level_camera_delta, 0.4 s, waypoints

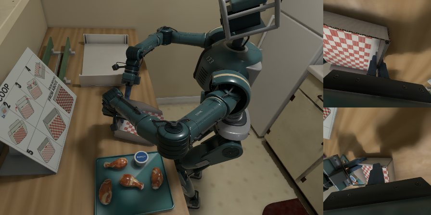R -85 667 748, -10 85 -52, 16 53 83, 0. L -100 710 653, 7 93 36, -98 0 20, 6. Base. Camera 737, 8 68 73, 99 -12 0

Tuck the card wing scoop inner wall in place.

R501516501501499500500 L499501500499500501501 B500500500
